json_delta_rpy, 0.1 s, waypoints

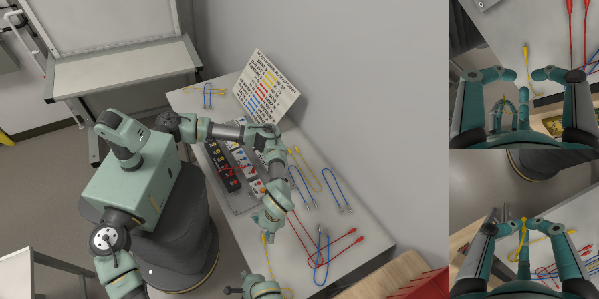R 456 -187 67, -19 18 -96, 26 96 13, 6, tips 0 -11 145, 9 5 145, -10 6 144. L 480 6 141, 0 0 -100, 68 73 0, 28, tips 0 22 133, 19 -11 132, -19 -11 132. Base. Camera 400 -303 1044, -15 55 -82, 96 27 0

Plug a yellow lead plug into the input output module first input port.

{"right": {"position": {"x": -0.9, "y": 0.5, "z": 0.2}, "grip": 0.15, "thumb": {"thumb_x": 0.0, "thumb_y": 23.7, "thumb_z": -15.8}, "index": {"index_x": -29.1, "index_y": -17.8, "index_z": -25.0}, "middle": {"middle_x": 27.8, "middle_y": -16.9, "middle_z": -23.9}}, "left": {"position": {"x": 0.5, "y": 1.1, "z": 0.5}, "rotation": {"roll": 0.0, "pitch": -0.1, "yaw": -0.7}, "thumb": {"thumb_x": 0.0, "thumb_y": -0.1, "thumb_z": 0.0}, "index": {"index_x": -0.5, "index_y": 0.3, "index_z": 0.0}, "middle": {"middle_x": 0.7, "middle_y": 0.2, "middle_z": -0.8}}}
